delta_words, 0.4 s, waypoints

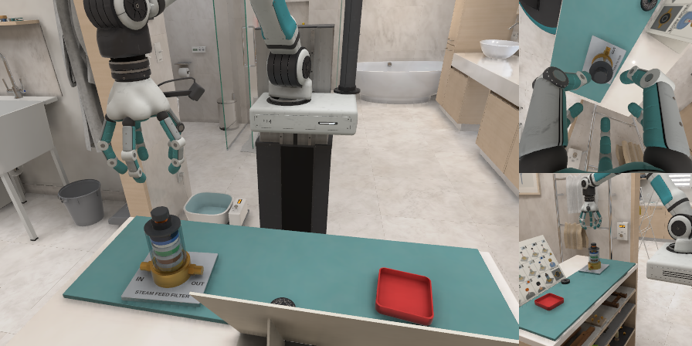R -208 249 544, 0 100 0, -64 0 -77, 80, tips 0 -48 147, 46 -15 147, 28 39 147, -28 39 147, -46 -15 147. Base. Camera 553, -2 46 89, 100 4 0

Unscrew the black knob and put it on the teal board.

R left 4 down 11 away 3 cw 16 close 16t500508500i490503500m495493500r506493500l510503500
